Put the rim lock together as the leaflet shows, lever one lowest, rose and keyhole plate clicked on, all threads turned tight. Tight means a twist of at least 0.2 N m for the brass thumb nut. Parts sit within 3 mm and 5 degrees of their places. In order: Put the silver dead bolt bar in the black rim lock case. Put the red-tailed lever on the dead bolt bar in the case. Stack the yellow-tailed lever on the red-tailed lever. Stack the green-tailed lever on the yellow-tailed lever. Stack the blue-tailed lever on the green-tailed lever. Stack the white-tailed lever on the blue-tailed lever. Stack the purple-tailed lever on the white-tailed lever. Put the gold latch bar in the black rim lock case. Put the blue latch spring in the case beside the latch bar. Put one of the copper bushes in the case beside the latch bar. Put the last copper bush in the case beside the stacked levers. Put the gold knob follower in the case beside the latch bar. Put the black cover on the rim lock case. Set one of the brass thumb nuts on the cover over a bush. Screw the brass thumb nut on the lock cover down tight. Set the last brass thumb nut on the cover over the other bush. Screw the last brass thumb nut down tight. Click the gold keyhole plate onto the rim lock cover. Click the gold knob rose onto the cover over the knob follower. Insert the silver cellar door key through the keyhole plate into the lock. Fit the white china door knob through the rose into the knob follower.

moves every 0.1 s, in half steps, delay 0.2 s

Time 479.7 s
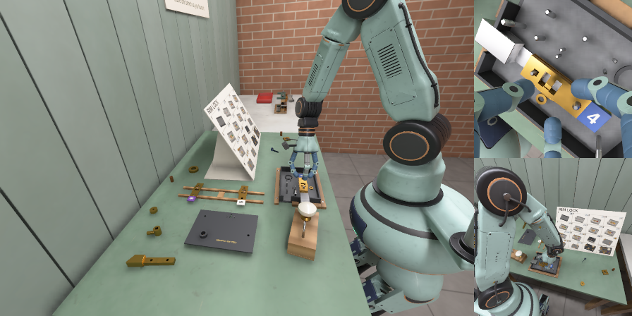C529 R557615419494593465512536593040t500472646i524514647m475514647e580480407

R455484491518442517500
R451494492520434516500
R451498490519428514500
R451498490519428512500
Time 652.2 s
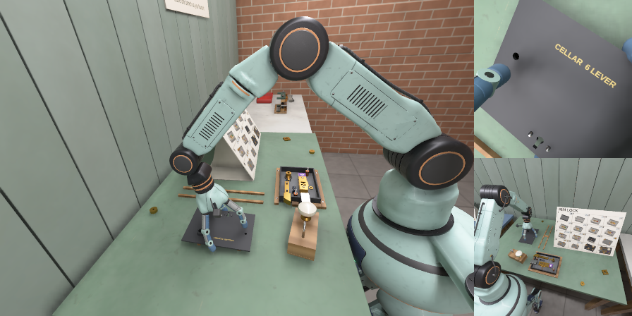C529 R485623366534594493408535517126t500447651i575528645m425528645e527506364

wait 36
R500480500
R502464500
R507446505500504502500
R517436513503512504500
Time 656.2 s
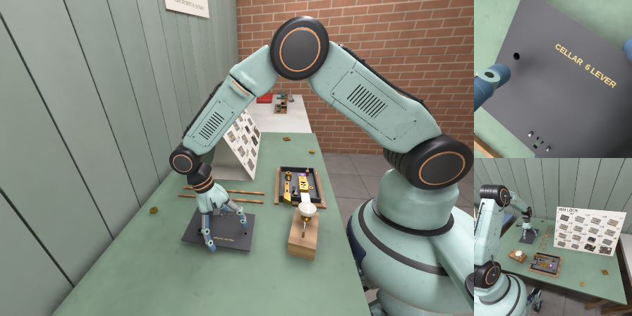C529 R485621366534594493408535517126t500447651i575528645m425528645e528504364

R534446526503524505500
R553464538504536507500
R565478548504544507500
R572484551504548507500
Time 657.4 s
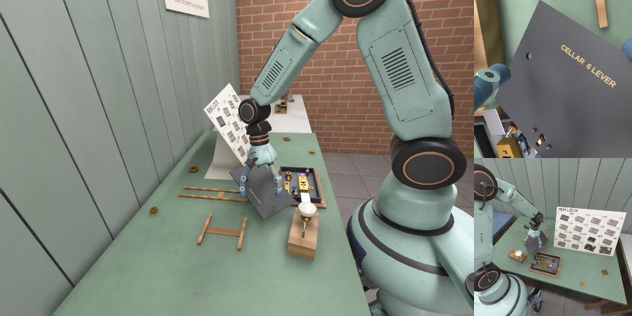C529 R520606390511596474449528581126t500447651i575528645m425528645e560481375

R574488552493550497500
R574488552491548496500
R570492551491546496500
R565498548491542494500
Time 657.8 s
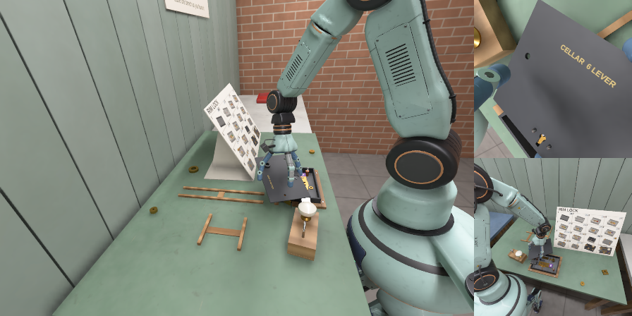C529 R537605403499594466488534593126t500447651i575528645m425528645e570478381

R550516537493532495500
R531534522495520497500
R515536511497510496500
R505528505
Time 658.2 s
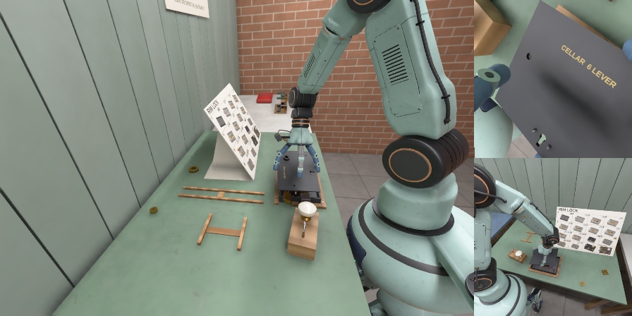C529 R549606411491592461513540591126t500447651i575528645m425529645e573479387

R500512502
hold
hold
hold
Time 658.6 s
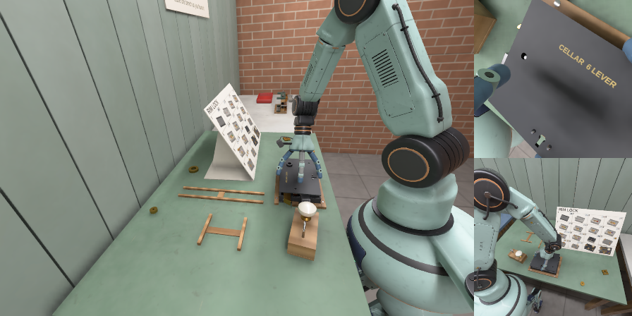C529 R551613413491591459518542589126t500447651i575529645m425529645e571483393

R500496500
hold
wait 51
R503498504494500501500
R503502505488498502500
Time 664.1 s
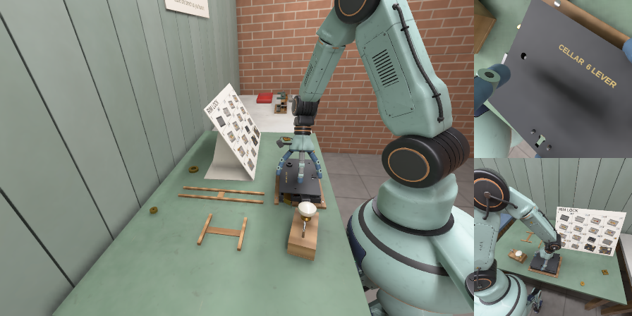C529 R551613413491591459518542589126t500447651i575529645m425529645e571483393

R504504507486498503500
R503504505486498501500
R502504502
R500504500
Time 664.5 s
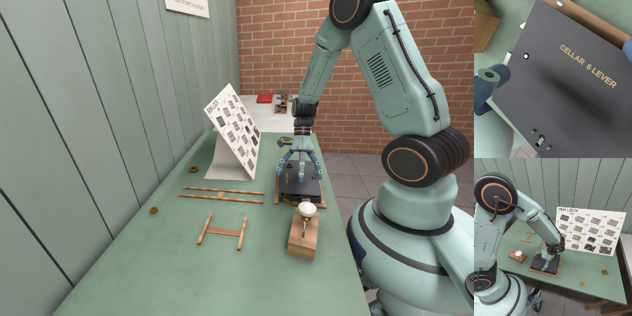C529 R551614413490586450516551585126t500447651i575529645m425529645e570486400

R500502500
R500502500
R500500502
Rt500506499i457487500m549484501
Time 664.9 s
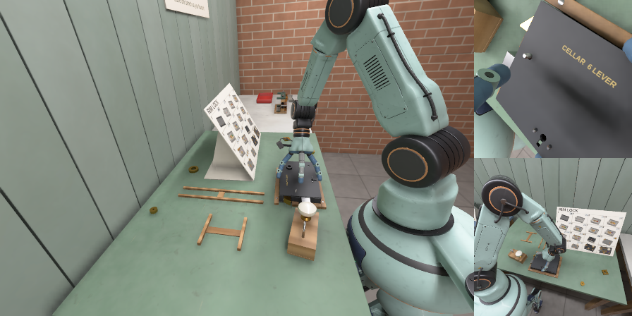C529 R552615413490585449516552584120t500447651i568527647m428529646e569488401

Rt500515496i456487501
Rt500513496m548485501
R498498500500500500500t500507497
Rt500501499
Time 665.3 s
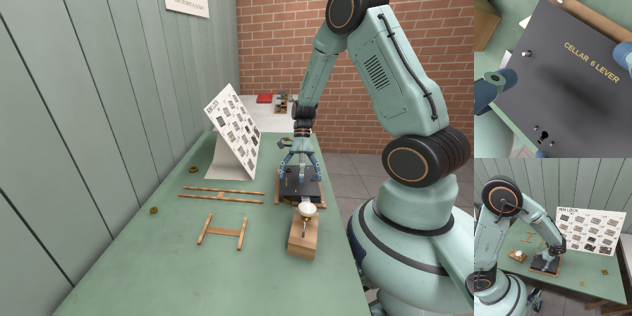C529 R552615414490586449516552584110t500460648i568525647m428527646e569488402

Rt500499500
hold
hold
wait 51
R500500500501500504500
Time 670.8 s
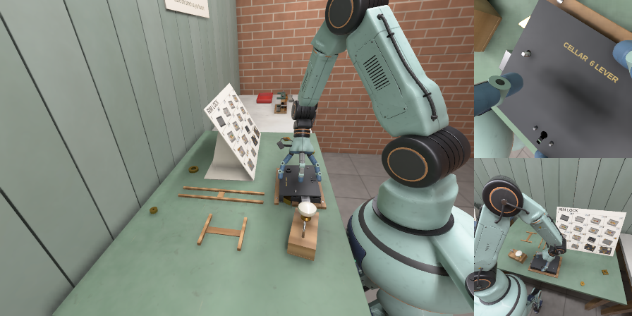C529 R552615413490585449515552584111t500461647i569525647m428527646e569488402

R502502500502500508500
R502504500504500507500
R502504500503500505500
R502500500501500504500m548488501
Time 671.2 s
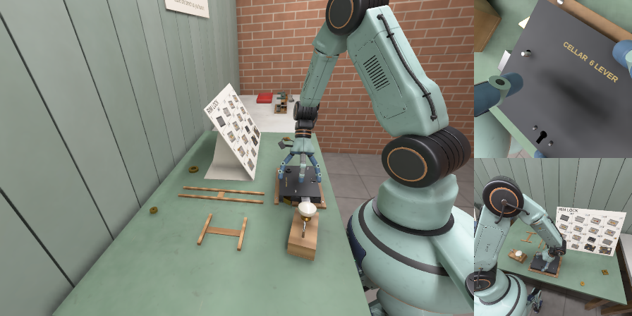C529 R552616413487585449513552584110t500461647i570524647m428526646e570488402

hold
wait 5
Rt500498500i458491501m544490502
Rt500480501i474500504m527499505
Rt500451493i505518496m497516498
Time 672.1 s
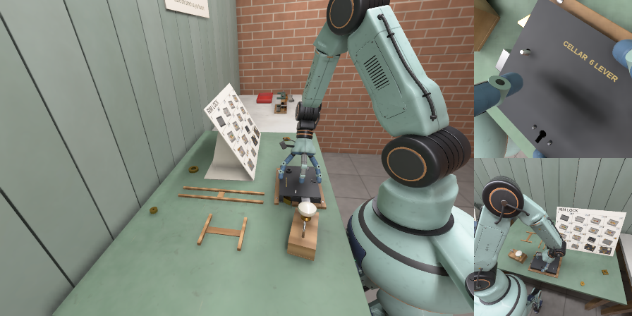C529 R552617413485585450512552585110t500460647i570524647m429524646e571488403

Rt500442484i523528485m479527486
Rt500456481i527528481m478525484
Rt500477485i525523478m479518482
Ri510509489m491508491
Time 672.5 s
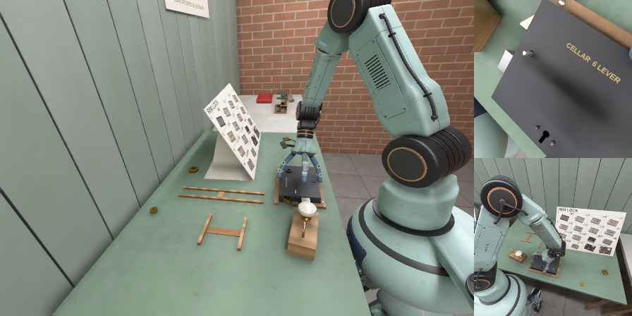C529 R552616413484585450512552585142t500406638i582543641m417544640e571487402

Ri501502498m497503497
hold
R500498500
R500490500
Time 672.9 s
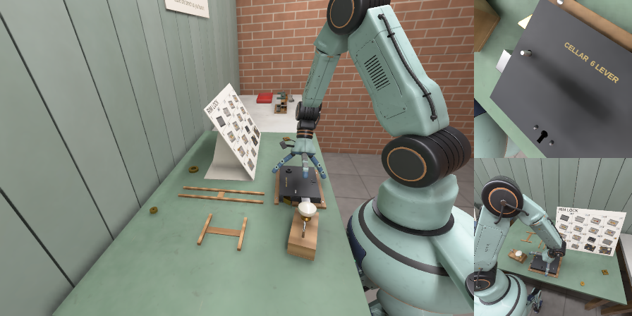C529 R552616413485585450512552585142t500392627i596556628m404556628e571488402

R500478500
R500464500
R500460500
R500466500
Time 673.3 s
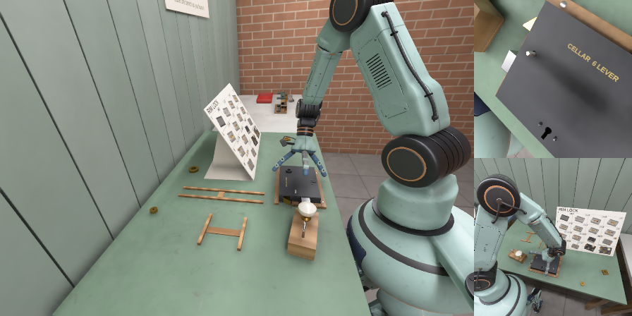C529 R552612413485585450512552585142t500391627i595555628m404556628e572485399

R500476500
hold
hold
hold
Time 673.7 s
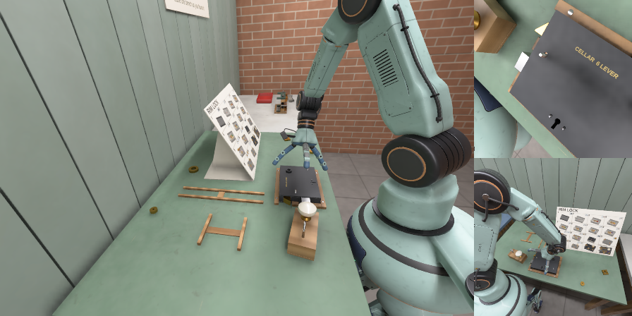C529 R552606413485585450512552585142t500391627i595555628m404556628e574483395

Rt500501502i499499502m502499502
Rt500508507i493495507m508495507
Rt500516513i484490513m517490513
Rt500518513i479488515m521488515
Rt500519512i482490511m517490511
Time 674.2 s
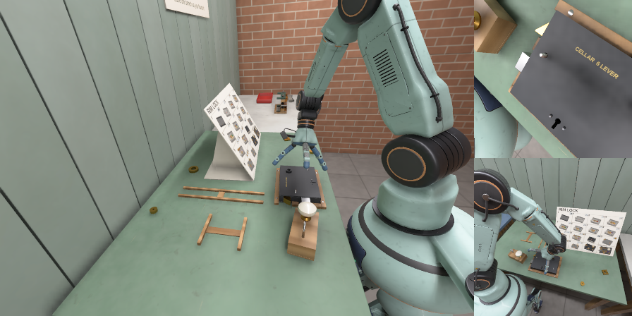C529 R552607413485585450512552585142t500396632i592553633m409553633e574483395

Rt500512507
hold
Rt500503501
Ri498499501m502499501
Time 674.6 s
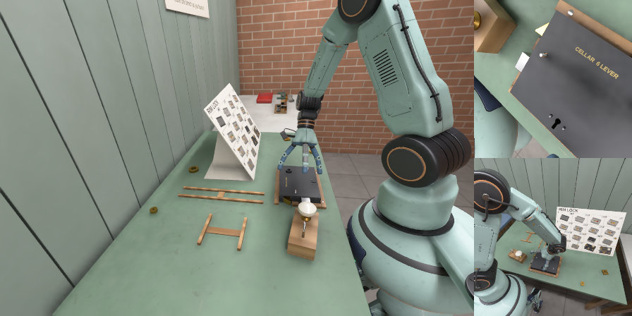C529 R552607413485585450512552585142t500416645i572542646m427542645e574483395

R504500507502500500500t500512500i489494500m512493500
R508500517504500499500i489494500m511494500
R511500524506500499500t500510500i491495500m510495500
R514500528506500499500t500506500i490494500m510494500
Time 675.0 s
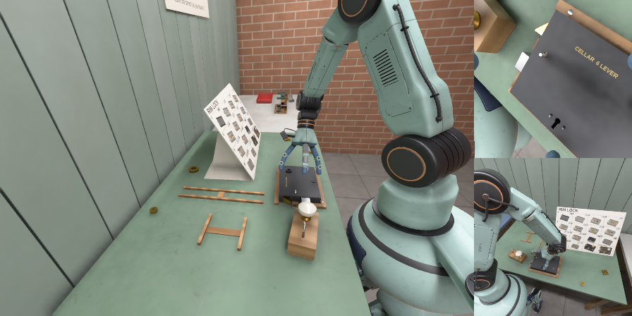C529 R553607414485586451512551585131t500426647i564537647m436537647e574483396

R515500532505500497500t500505500i490494500m510494500
R515500534507500496500t500505500i490494500m510494500
R515500532508500498500t500506500i490494500m510494500
R514500530508500498500t500508500i490494500m510494500
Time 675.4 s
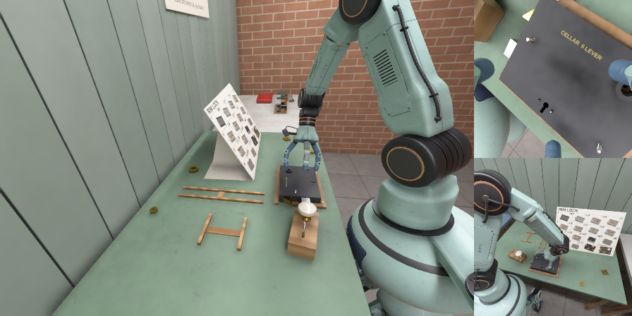C529 R555607420486588454513548587109t500434647i553531647m447531647e575483397

R514500530507502496500t500509500i490494500m510494500
R515500532507500496500t500509500i490494500m510494500
R515500532508500498500t500509500i490494500m510494500
R515502532506500499500t500508500i489494500m511494500
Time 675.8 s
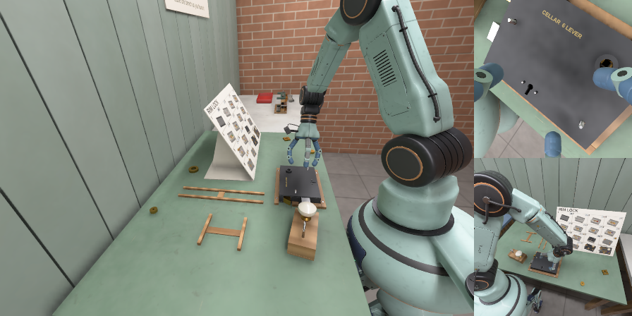C529 R559607427487590459514543589085t500444647i541524647m459524647e576483398

R517502531505500497500t500511500i489494500m511494500
R515500532507500496500t500512500i495497500m505497500
R515500532508500498500t500512500i495497500m505497500
R517500531508500498500t500513500
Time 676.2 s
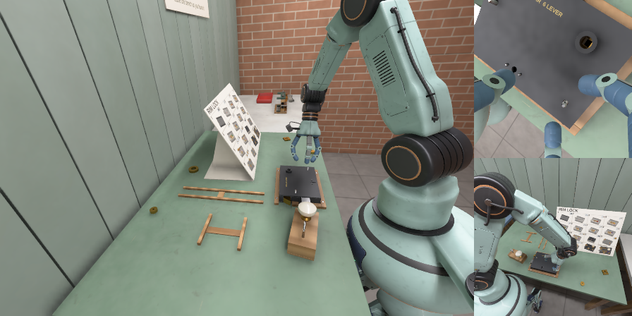C529 R562607434489592463515538591058t500455647i529517647m471517647e577484400

R517500531507500496500t500504499i493496498m507496498
R514500530507500496500t500511496i484491493m516491493
R514502530508500498500t500504499i496498499m504498499
R515502532508502498500t500509498i494496498m506496498
